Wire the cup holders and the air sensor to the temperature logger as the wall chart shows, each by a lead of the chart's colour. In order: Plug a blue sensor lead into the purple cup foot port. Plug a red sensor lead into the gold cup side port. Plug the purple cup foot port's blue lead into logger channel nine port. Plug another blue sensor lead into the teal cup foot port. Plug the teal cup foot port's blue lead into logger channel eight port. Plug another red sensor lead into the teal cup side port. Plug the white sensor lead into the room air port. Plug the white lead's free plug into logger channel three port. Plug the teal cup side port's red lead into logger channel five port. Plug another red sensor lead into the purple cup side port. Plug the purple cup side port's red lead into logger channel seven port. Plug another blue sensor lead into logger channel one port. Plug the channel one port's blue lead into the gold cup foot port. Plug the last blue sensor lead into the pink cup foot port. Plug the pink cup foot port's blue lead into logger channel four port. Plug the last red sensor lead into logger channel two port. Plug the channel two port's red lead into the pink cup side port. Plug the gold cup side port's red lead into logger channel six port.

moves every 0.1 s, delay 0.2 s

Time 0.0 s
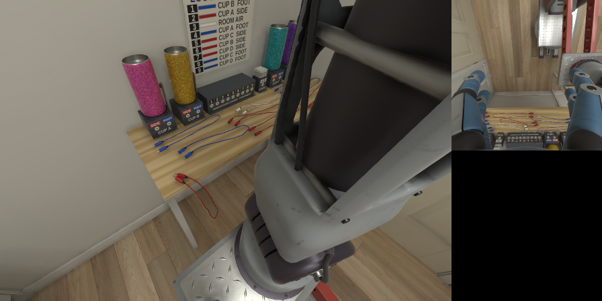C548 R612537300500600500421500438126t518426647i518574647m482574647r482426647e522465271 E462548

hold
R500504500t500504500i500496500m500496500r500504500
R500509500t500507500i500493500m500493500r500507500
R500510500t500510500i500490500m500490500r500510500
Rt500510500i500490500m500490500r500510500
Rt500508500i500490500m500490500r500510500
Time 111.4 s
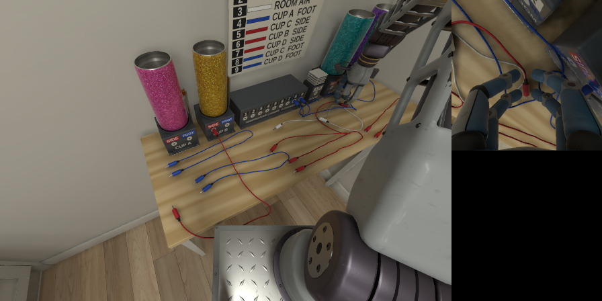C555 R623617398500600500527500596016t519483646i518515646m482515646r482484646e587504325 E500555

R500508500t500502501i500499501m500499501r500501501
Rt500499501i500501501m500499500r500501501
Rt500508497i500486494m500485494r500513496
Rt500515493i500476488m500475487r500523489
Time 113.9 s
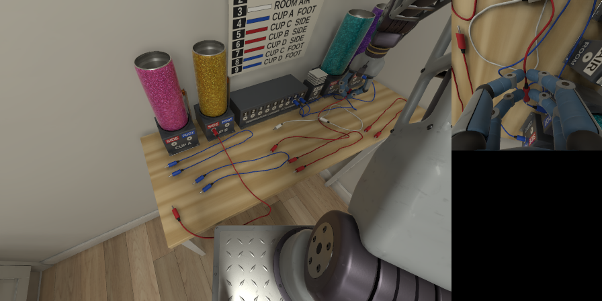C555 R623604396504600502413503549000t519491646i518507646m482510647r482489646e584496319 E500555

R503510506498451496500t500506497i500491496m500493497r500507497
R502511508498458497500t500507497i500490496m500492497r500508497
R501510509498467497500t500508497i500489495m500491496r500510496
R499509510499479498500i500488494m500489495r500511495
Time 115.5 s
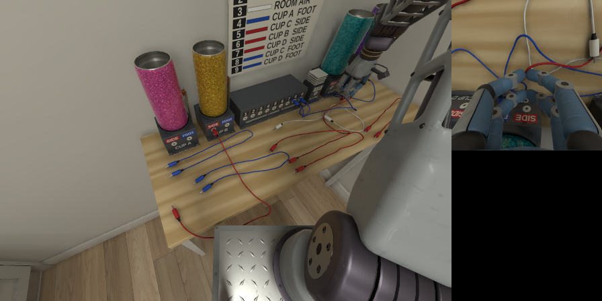C555 R624606399507600504410508457000t519492646i518506646m482504645r482494645e584497320 E500555

R494494476499513503500
R494499475499514504500
R494506477498514504500
R496513480498513503500
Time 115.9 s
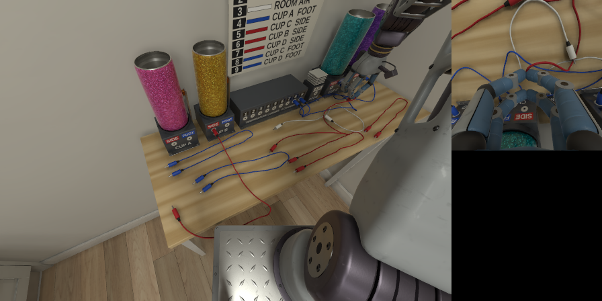C555 R622602390504600502404504473000t519493645i518505645m482504645r482494645e583491314 E500555

R497519483502509503500
R499521485507504502500
R501520484511501502500
R501519482514500502500
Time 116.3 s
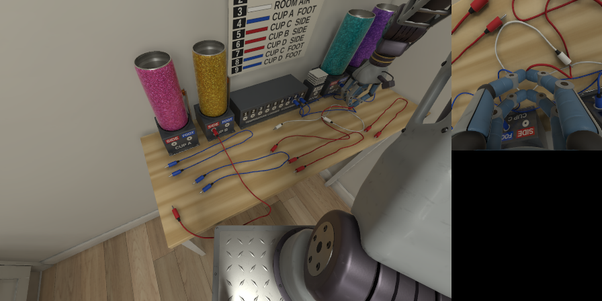C555 R620608382499600503401500488000t519493645i518505645m482504645r482494645e584489311 E500555

R503516480514500501500
R502512482511500501500
R501508489507500500500t500514492i500479488m500480488r500521488
R501503495503500500500t500503497i500493496m500494496r500507496
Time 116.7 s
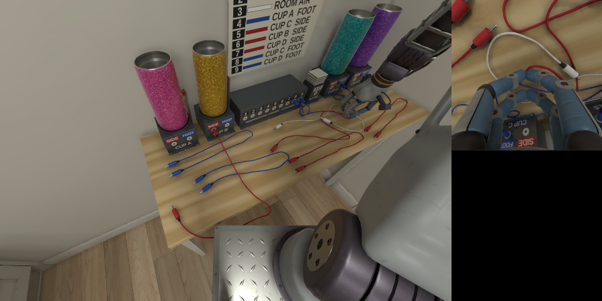C555 R621615375498598521401500488000t519493645i518505645m482504645r482494645e586486305 E500555

Rt500492501i500509501m500510501r500491501
R500500500t499489502i500514502m500514502r500487502
Rt499489501i500516502m500513502
Rt500494500i500509501
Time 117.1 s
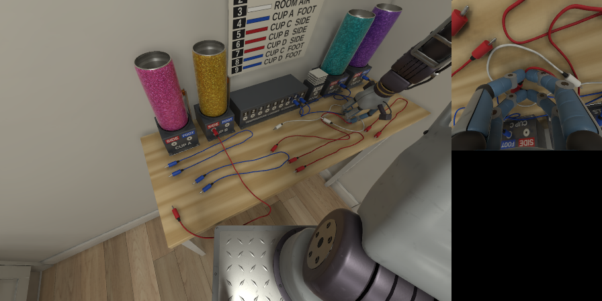C555 R621616373497597525401500488004t519488646i518508645m482508645r482491645e587486304 E500555

Rt500498500i500503500
hold
R500495499496500500500t500501500
R500487496489500499500
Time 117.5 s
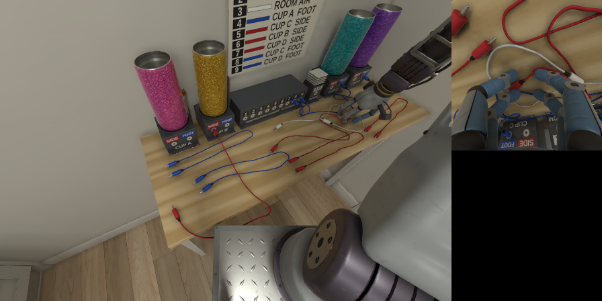C555 R621616373497597525401500488024t518480646i518520647m482519647r482482647e587486304 E500555

R500481494484500498500
R501480493482500498500
R502485494486500499500
R501493497492500499500
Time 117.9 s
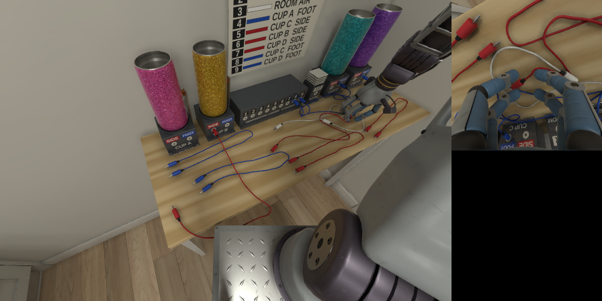C555 R621611371499600510401500488023t518481646i518520647m482519647r482481647e584485305 E500555

hold
hold
R500500500
hold
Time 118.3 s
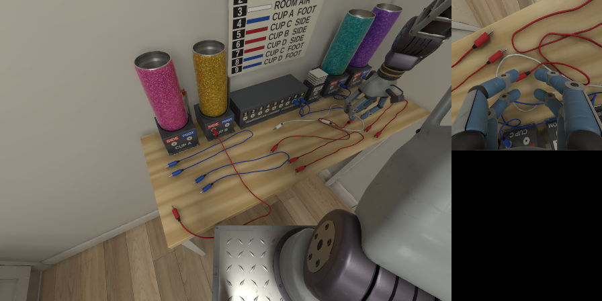C555 R621608370500600500401500488023t518481646i518520647m482519647r482481647e584486306 E500555

hold
R500497500500507500500
R499492499501516500500
R498489497501530500500
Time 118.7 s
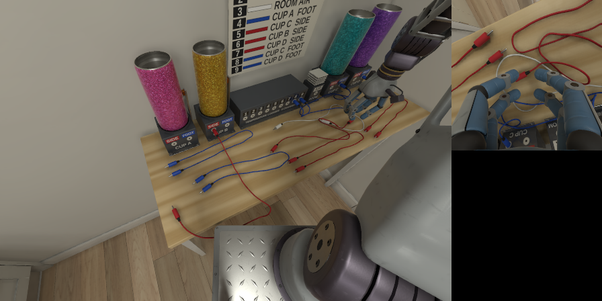C555 R621608369500600499400500491023t518481646i518520647m482519647r482481647e584486306 E500555

R497489496501541500500
R498495497500548500500
R499503497500549500500
R499510498500542501500
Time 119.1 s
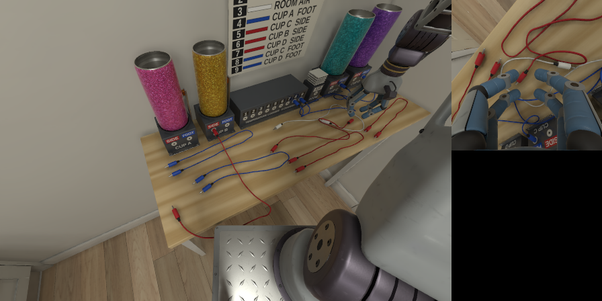C555 R621604368500600500409500541023t518481646i518520647m482519647r482481647e582483303 E500555

R499511499500531501500
R499508501500518500500
R500504501500508500500
hold
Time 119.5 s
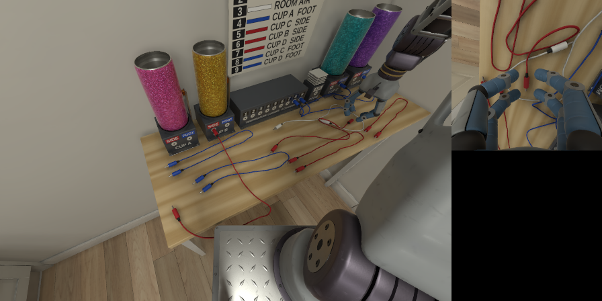C555 R620608368500600500437500578023t518481646i518520647m482519647r482481647e583485305 E500555

hold
hold
R500509500t500502500i500498500m500498500r500502500
R499519499i500496499m500495499r500505499
R499525500t500508497i500487495m500487495r500513495
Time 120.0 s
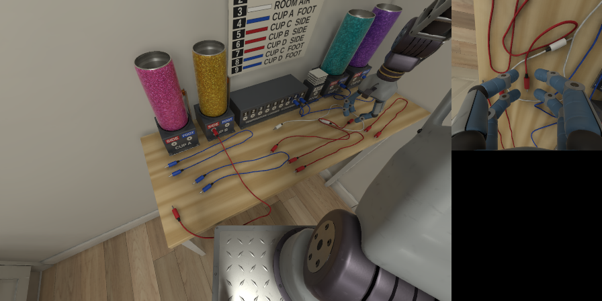C555 R620608368500600500438500579023t518481646i518520647m482519647r482481647e583485305 E500555

R499524500t500502500i500498500m500498500r500502500
R500520500t500503501i500498501m500498501r500502501
R500515500i500501503
R500507500t500499500i500500501m500499500r500500501
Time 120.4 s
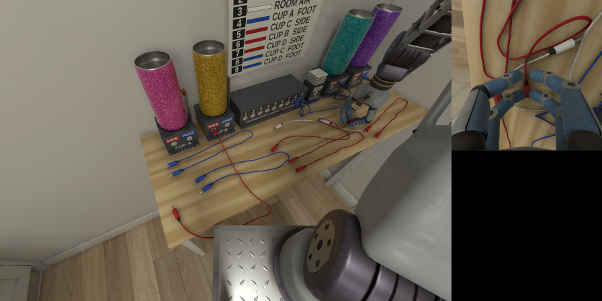C555 R620618368500600500438500579011t518486645i518513645m482512645r482489645e586489310 E500555

Rt500506498i500491497m500490497r500509497
Rt500507498i500490496m500489496r500511496
Rt500508498i500490496m500488496r500512495
Rt500507498i500493497m500487495r500513495
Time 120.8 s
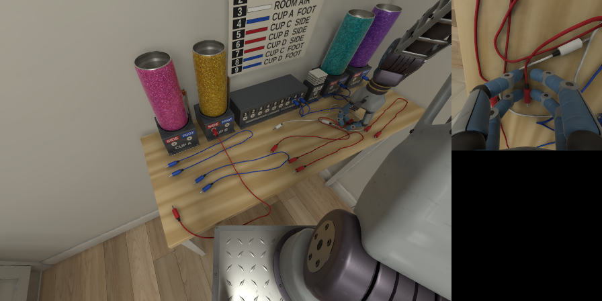C555 R620619368500600500438500579006t519487645i518510645m482512646r482488646e586490310 E500555

Rt500506498i500493497m500486494r500515494
Rt500507497i500492496m500484493r500516493
Rt500508497i500490496m500483493r500517493
Ri500489495m500482492r500519492
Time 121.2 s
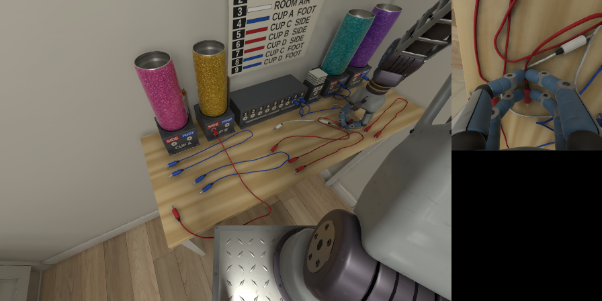C555 R620619368500600500438500579000t519491644i518506644m482511646r482489646e586490310 E500555

Rt500509496i500488494m500481491r500520491
Rt500510495i500487493m500479490r500521490
Rt500511495i500486493m500478490r500522489
Rt500512495i500485492m500477489r500524489
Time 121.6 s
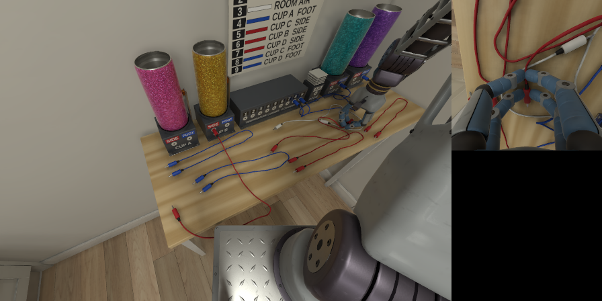C555 R620619368500600500438500579000t519492644i518505644m482511646r482489646e586490310 E500555

Rt500513494i500484491m500476488r500525487
Ri500482490m500475487r500526486
R500497501500499500500t500514493i500481489m500474486r500527486
R500488501500498500500t500515492i500480488m500472485r500528484
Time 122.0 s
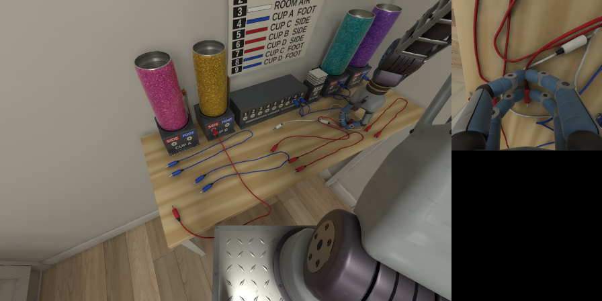C555 R620619368500600500438500579000t519492644i518505644m482511646r482489646e586489310 E500555

R501478504501491499500r500529484
R502471508501482499500
R505471516500470498500
R507474523500461498500
